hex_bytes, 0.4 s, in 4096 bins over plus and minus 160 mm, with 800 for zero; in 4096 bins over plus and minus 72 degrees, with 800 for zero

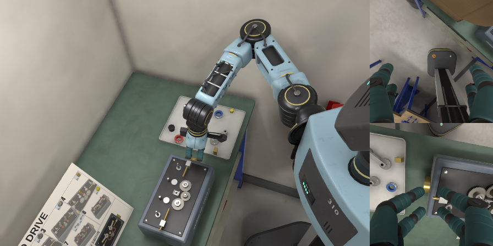R -57 956 547, -10 100 1, -21 -1 -98, 19, tips 19 -18 131, 19 18 131, -19 17 131, -19 -17 131. L 28 760 55, 0 100 0, -26 0 97, 112, tips 19 66 131, 19 -66 131, -19 -66 131, -19 66 131. Base. Camera 1978, -8 82 57, 100 10 0

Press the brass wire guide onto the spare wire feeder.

9044ECB22806859879D3C800800800800800800800800800800800800800800800800800800000800800800800800800800800800800800800800800800
